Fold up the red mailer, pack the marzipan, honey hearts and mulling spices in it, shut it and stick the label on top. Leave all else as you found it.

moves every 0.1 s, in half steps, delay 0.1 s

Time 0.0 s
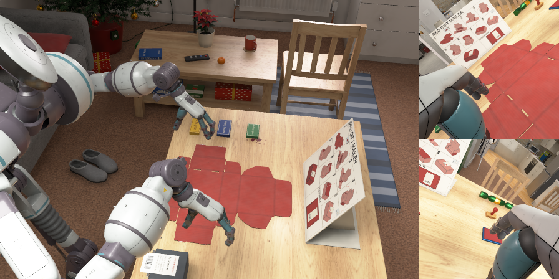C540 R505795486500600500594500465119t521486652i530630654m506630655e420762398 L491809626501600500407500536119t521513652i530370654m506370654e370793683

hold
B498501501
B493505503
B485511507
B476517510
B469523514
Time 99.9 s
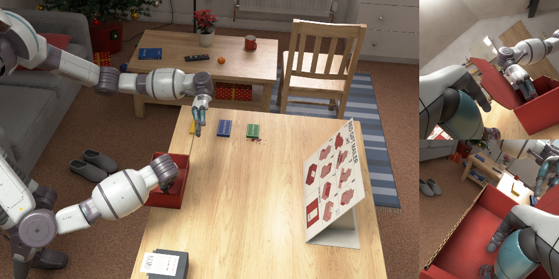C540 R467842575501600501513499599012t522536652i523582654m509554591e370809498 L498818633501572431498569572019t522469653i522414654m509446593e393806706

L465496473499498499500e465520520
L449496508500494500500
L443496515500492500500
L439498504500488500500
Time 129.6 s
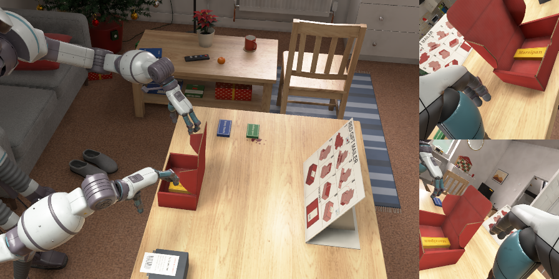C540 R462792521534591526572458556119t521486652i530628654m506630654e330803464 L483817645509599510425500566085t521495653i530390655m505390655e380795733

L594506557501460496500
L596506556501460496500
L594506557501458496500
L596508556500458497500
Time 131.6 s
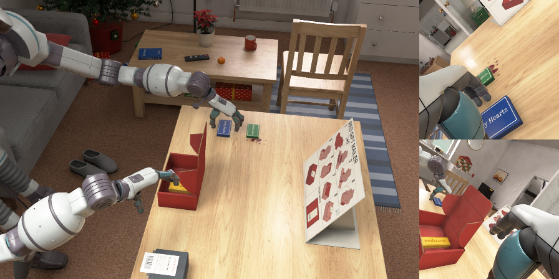C540 R463792521534591526572458556119t521486652i530628654m506630654e330803464 L526842675505599513401503515085t521495653i530390655m505390655e392800715

L500512500
hold
hold
L499506501t501499500m501501500
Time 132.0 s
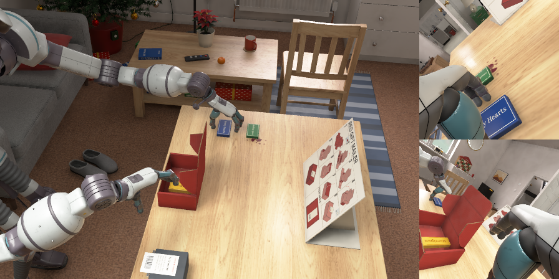C540 R462792521534591526572458556119t521486652i530628654m506630654e330803464 L526842675504599513401502515085t521495653i530390655m505390655e392799715

L499502501t501496500i500504500m501505500
Lt501495500
Li500504500m500505500
L500502500t500495500i500504500m500505500
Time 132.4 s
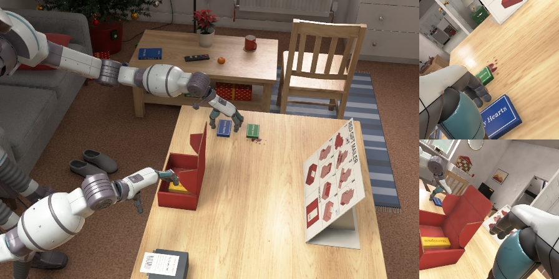C540 R462792521534591526572458556119t521486652i530628654m506630654e330803464 L526842675504599513401502515080t521494653i530393655m506393655e392800715

Lt500495500i500504500m500505500
Lt500495500i500505500m500505500
Lt500494500i500505500m500505500
Li500505500m500505500
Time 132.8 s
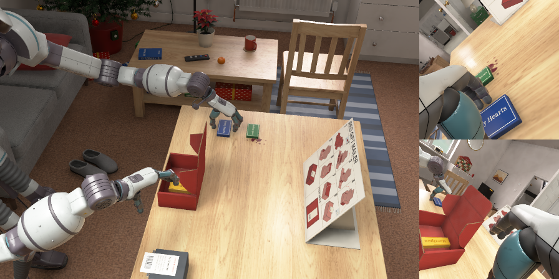C540 R462792521534591526571458556119t521486652i530628654m506630654e330803464 L526842675505599513401503515073t521491653i530397655m506399655e392800715

Lt501494500i500505500m500505500
Lt501494500i500505500m500505500
Lt501494500i500505500m500505500
Lt501494500i500505500m500505500
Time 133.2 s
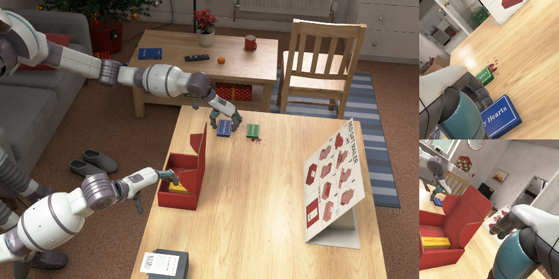C540 R462792521534591526572458556119t521486652i530628654m506630654e330803464 L526842675505599513401503515063t521487653i530404655m506405655e392800715

Lt501494500i500505500m500505500
Li500506500m500505500
Lt500499501i500506500m499500500
Lt500496500i500501499m500501499
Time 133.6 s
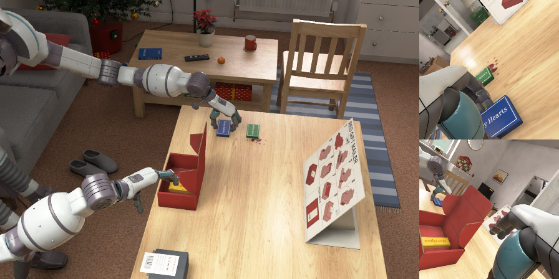C540 R462792521534591526572458556119t521486652i530628654m506630654e330803464 L526842675505599513401503515055t521485653i530409655m506410655e392800715

Lt501492500i500502499m500502499
Lt501489499i500504499m500504499
Lt501488499i500506499
Lm500504499
Li500506499m500505499
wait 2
Rt500503501i500496501m500496500 L494460492501502499500
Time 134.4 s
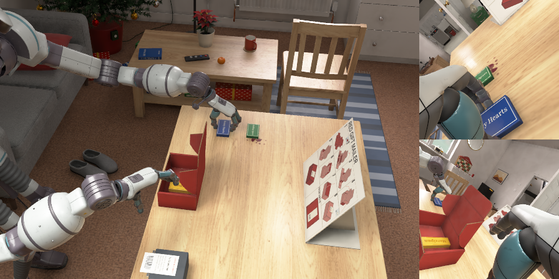C540 R462792521534591526572458556119t521486652i530628654m506630654e330803464 L526842675505599513401503515053t521484653i530410654m506410655e392800715

Rt500506501i500493500m500493500 L482422481501508499500
Rt500509501i500491500m500490500 L456410465500518500500
Rt500511500i500493499m500489500 L426438450499528501500e475486545
Rt500511500i500493499m500489500 L407462441500536503500
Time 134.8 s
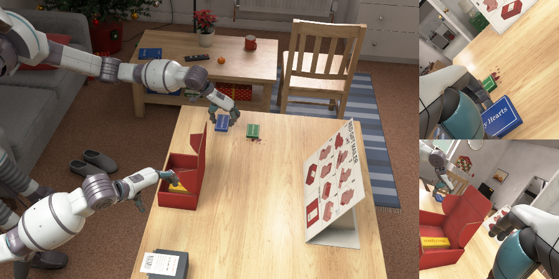C540 R463792521534591526572458556108t521493653i529620655m506623654e330803464 L522831672506599514402503520053t521484653i530410654m506410655e392797719

Rt500511500i500491500m500489500 L406470440501538501500
Rt500511500i500490500m500489500 L404476438500540503500
Rt500511500i501489500m500489500 L403476437499540504500
Rt500511500i501489500m500489500 L401474439499540504500
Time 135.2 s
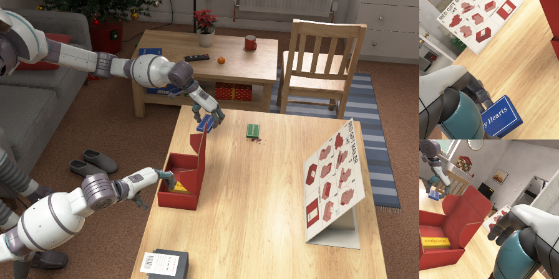C540 R462792521534591526572458556083t521506653i529610655m506609654e329803464 L504824659509599513410503544053t521484653i530410654m506410655e384796727

Rt500511500i500489500m500489500 L403474437500540503500
Rt500510500i500489500m500489500 L403476437500540503500
Rt500509500i500489500m500489500 L403476437500540506500
Rt500509500i500489500m500489500 L411478434500540506500
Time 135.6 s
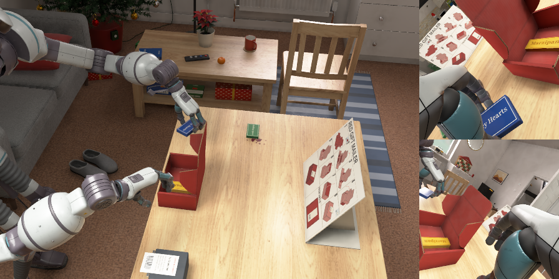C540 R462792521534591526571458556056t521519653i530596655m506596654e330803464 L485819647512599511425501567053t521484653i530410654m506410655e379795733

Rt500509500i500489500m500488500 L425482428499540504500
Rt500509500i500495500m500495500 L447492418500542503500
Rt500508500i500495500m500495500 L466498414500542503500
Rt500501500m500499500 L480502410499542501500
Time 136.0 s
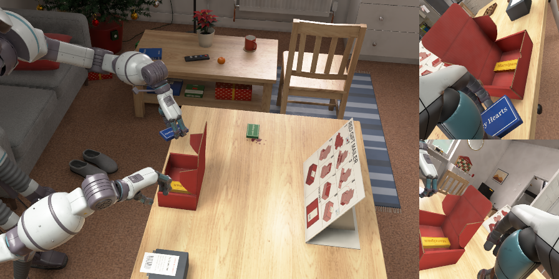C540 R462792521534591526572458556033t521530653i530583655m506583654e330803464 L470816633513599508446500584053t521484653i530410654m506411655e380795733

Rt500499500i500499500 L482504410499540501500
Rt500502500i500499500m500499500 L482504410499540501500
Ri500498500 L484502411499540501500
Rt501507499i500496499m500498499 L491504410499540501500
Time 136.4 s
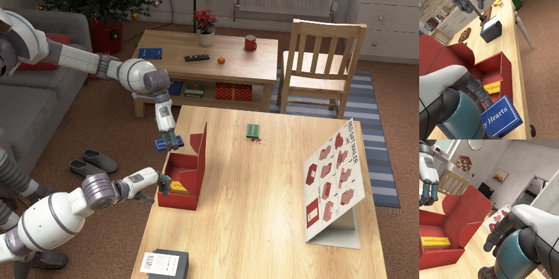C540 R463792521534591526572458556029t521532653i530581655m506581654e330803464 L466817615514599505472499596053t521484653i530410654m506411655e389797722

Rt500502500i500499500m499500500 L499504407499540501500
Ri500501500 L520506402500540500500
L540508401499536499500
L562516410497528500500
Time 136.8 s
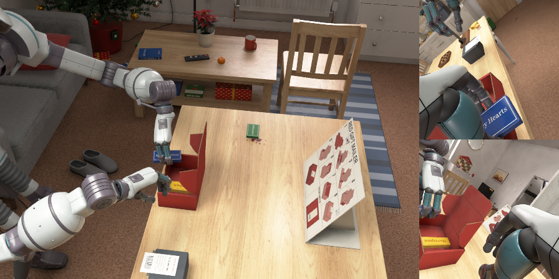C540 R462792521534591525572458556023t522536653i530579654m505580654e330803464 L467818596514599501500499600053t521484653i530410654m506411655e399798707

Rm501500500 L569530425493518502500
L558562453t499488499
L537586477496502499500
L521576495
